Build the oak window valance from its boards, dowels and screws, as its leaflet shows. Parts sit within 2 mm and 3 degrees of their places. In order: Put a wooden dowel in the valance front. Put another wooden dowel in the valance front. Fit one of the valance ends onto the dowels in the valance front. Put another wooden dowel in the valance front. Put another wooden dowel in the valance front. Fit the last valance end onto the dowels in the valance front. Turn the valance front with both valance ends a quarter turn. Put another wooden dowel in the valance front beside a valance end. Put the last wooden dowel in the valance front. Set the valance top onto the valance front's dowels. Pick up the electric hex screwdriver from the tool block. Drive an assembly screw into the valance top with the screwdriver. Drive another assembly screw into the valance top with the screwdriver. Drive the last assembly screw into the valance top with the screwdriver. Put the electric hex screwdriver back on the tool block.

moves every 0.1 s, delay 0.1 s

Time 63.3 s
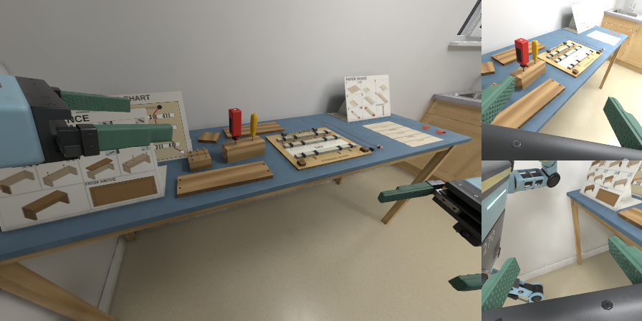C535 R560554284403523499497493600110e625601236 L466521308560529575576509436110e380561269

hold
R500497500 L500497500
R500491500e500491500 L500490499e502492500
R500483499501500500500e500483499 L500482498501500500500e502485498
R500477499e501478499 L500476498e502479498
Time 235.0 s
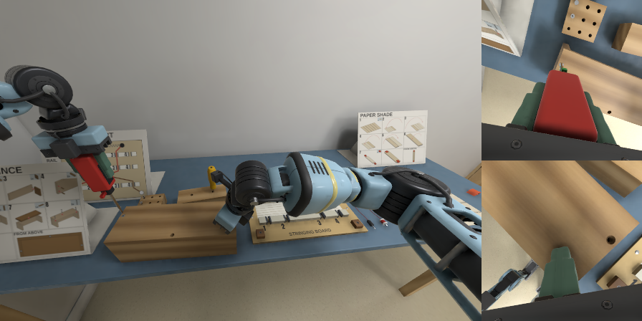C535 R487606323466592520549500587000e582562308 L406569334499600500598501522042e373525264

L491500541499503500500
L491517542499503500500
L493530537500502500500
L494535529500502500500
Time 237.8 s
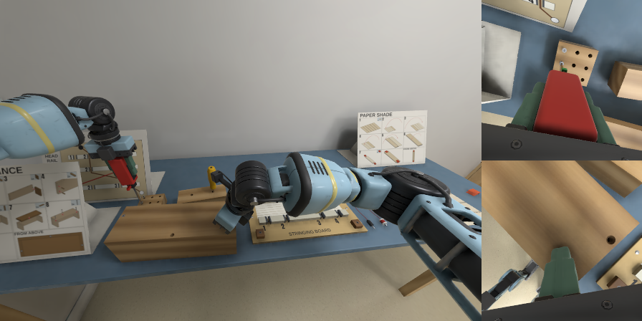C535 R486606323466592520549500587000e582562308 L401589359499600500599501516042e388534283

L499503501
L499500501
hold
hold
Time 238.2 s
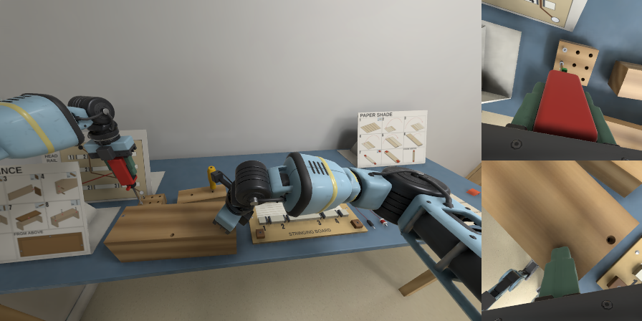C535 R487606323466592520549500587000e582562308 L401589358499600500599501516042e388534283

hold
L500498502
L500495502
L500491501
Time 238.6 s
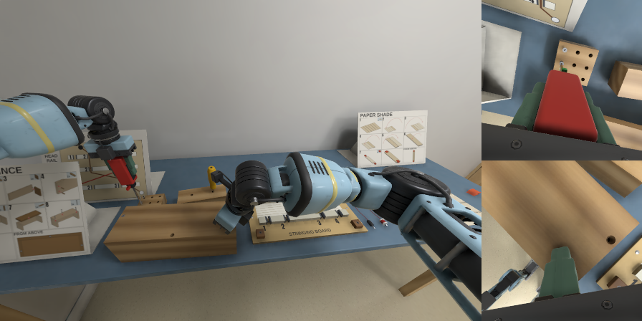C535 R487606323466592519549500587000e582562308 L402588358499600500599501516042e389534283

L500487501
L500484501
L500481501
L500480501
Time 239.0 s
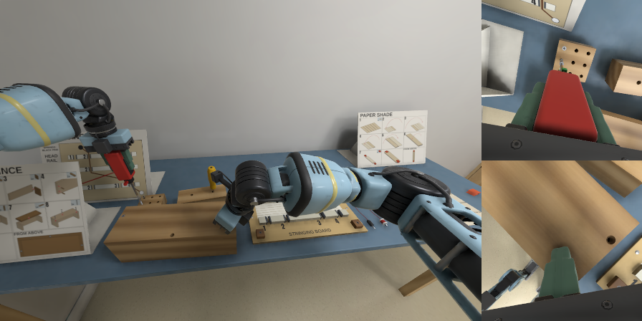C535 R487606323466592519549500587000e582562308 L402582358500600500599500516042e389532283

L500481502
L500489502
hold
hold
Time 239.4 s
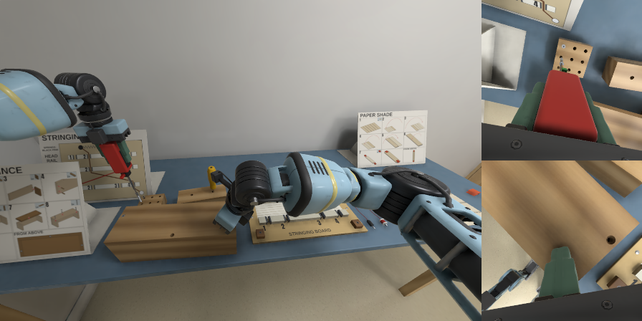C535 R487606323466592519549500587000e582562308 L402576358500600500599500516042e391529283

L503488500
L510474498
L521464494500500499500
L530463491499500498500
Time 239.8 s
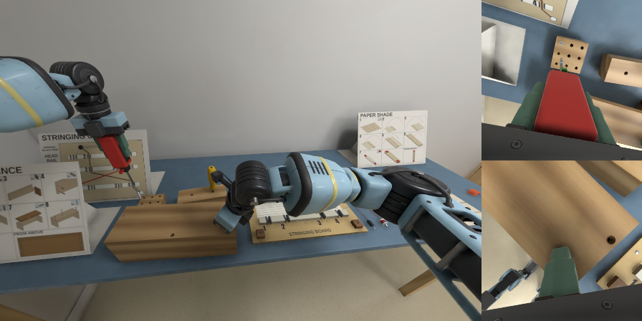C535 R487606323466592519549500587000e582562308 L405568357500600500599500516042e392526283

L535465487
L538470484499500498500
L542480479e501484494
L543490474499500499500e498488492
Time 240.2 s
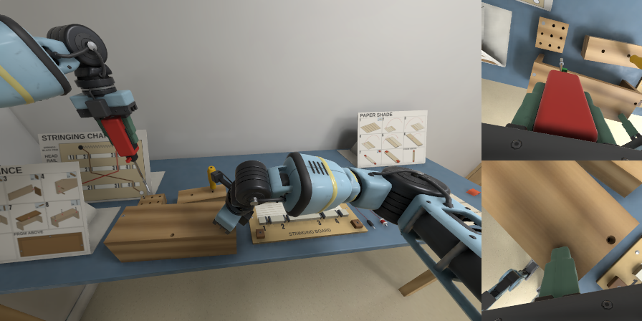C535 R487606323466592519549500587000e582562308 L421554351503600499599498516042e394519281

L541497469e494491491
L539501466e492495491
L535501462e493491490
L531506460499501501500
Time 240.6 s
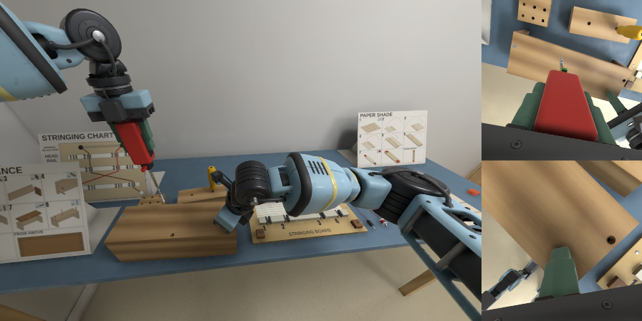C535 R487607323466592519549500587000e582562308 L441553333503600499599497516042e391513276

L525507461500500502500
L521509464500500502500
L513512474500500501500
L507514486500500501500
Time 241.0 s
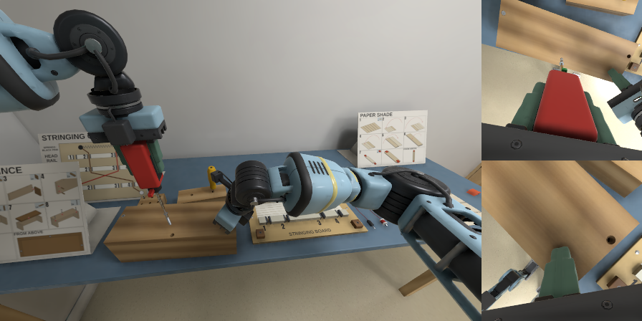C535 R487606323466592520549500587000e582562308 L450556319500600500599500515042e389511273

L502509495
L501503500
hold
hold
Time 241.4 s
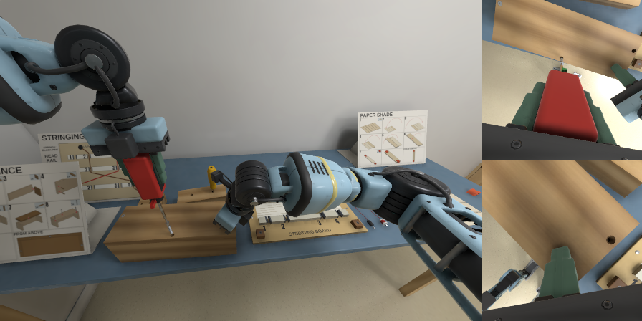C535 R487606323466592519549500587000e582562308 L451559316499600500599501515042e388512273

L498501501
L498502500
L498503501500500499500
L499504502
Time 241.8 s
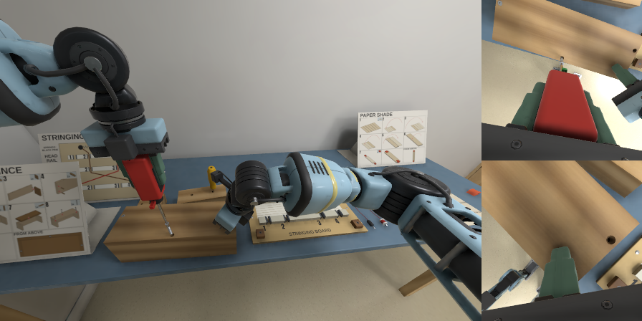C535 R487606323466592519549500587000e582562308 L451559316499600500599501515042e388512273

L499506501
L500509501
L500511501
L499510502
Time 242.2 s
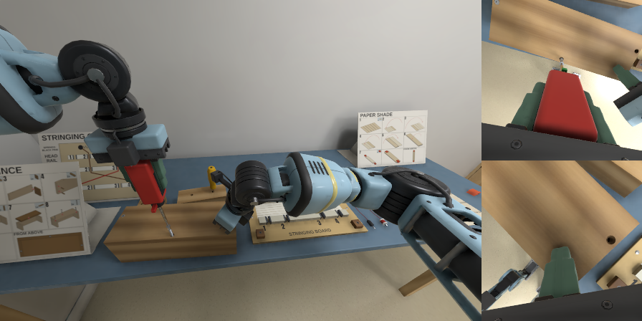C535 R487606323466592520549500587000e582562308 L451563316500600500599500515042e387514273

L499506502
hold
hold
hold
hold
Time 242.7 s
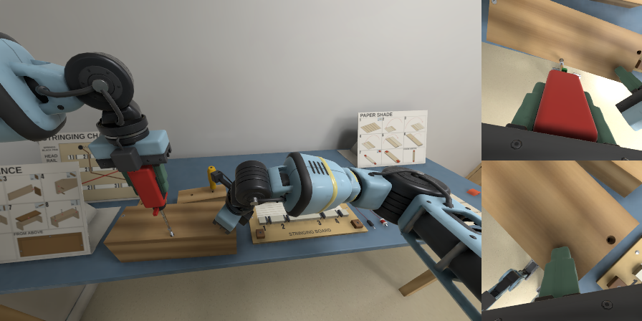C535 R487606323466592520549500587000e582562308 L451565316500600500599500515042e387515273

hold
L500503501
L500506501
L499507502
L499509502
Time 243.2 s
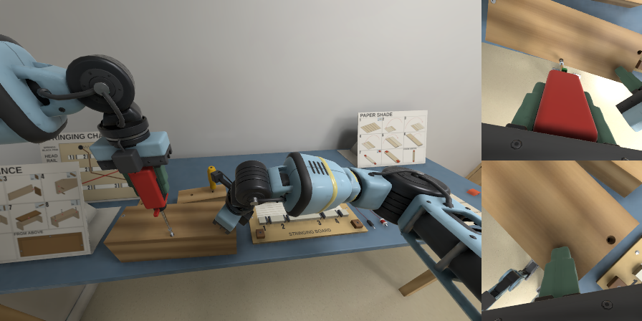C535 R486606323466592520549500587000e582562308 L451566316500600501599500515042e386515274

L499512501
L499514501
L499514502
L498515502
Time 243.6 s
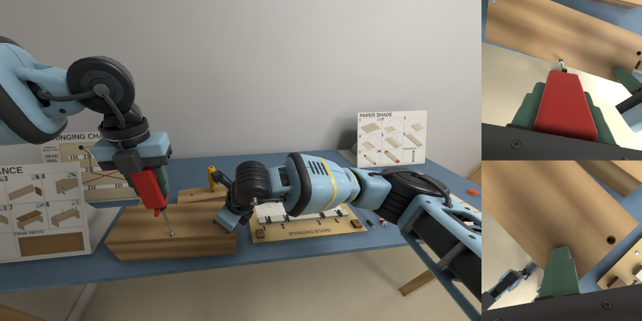C535 R486607323466592520549500587000e582562308 L451566316500600501599500516042e386516274

hold
hold
L499514502
L499514502
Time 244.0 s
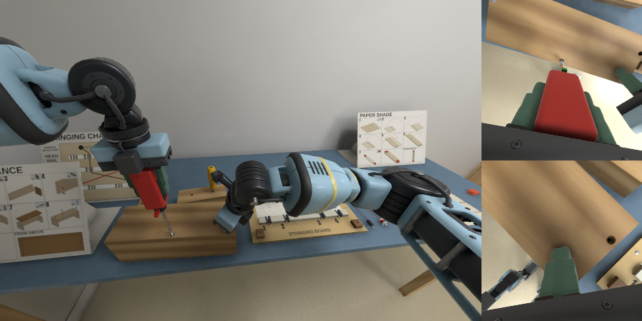C535 R486606323466592520549500587000e582562308 L451567316500600501599500517042e386516274

L499514502
hold
L499514502
hold
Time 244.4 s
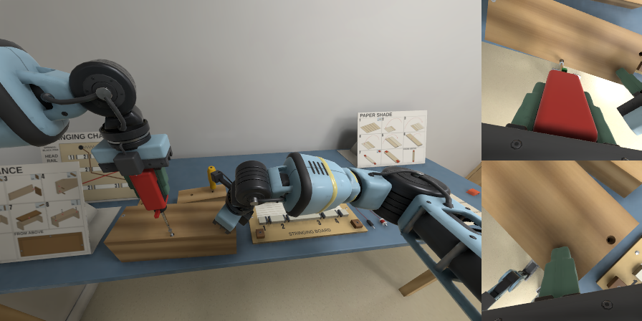C535 R486606323466592520549500587000e582562308 L451567316500600501599500517042e386516274

L499514502
L499514502
L499514502
L500514502
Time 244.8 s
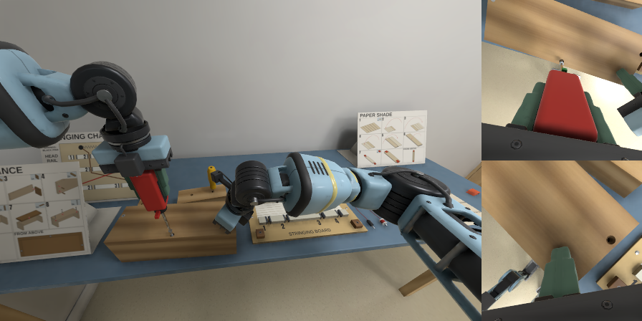C535 R486606323466592520549500587000e582562308 L451568316500600501599500517042e386516274

L500514502
L499515502
hold
L499515502
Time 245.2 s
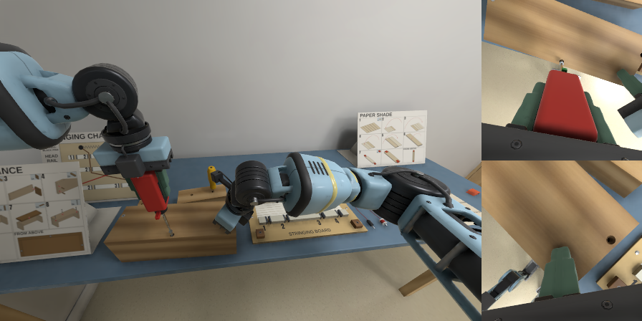C535 R486606323466592520549499587000e582562308 L451568316499600501598500517042e386517274

hold
L499515502
hold
L499515502
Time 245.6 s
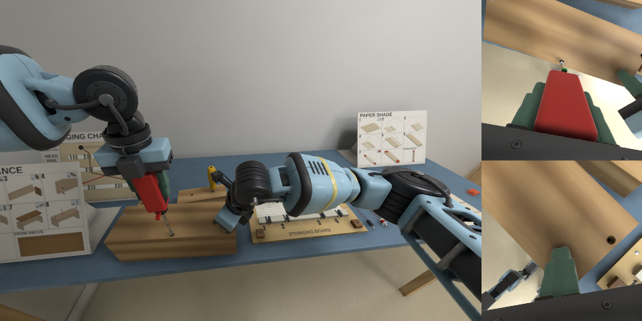C535 R486606323466592520549499587000e582562308 L451569316500600501598500518042e386517274

hold
L500515502
hold
L499515502
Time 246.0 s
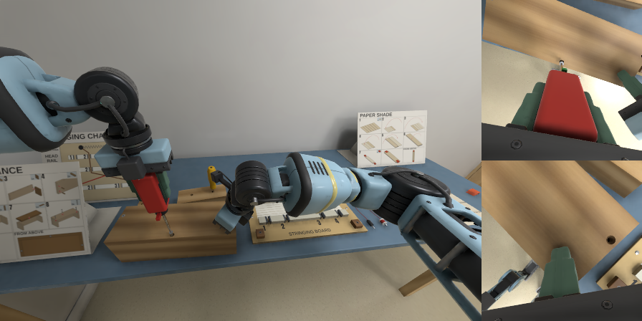C535 R486606323466592520549499587000e582562308 L451570316499600501598501518042e386517275

L499515502
hold
L499515502
hold
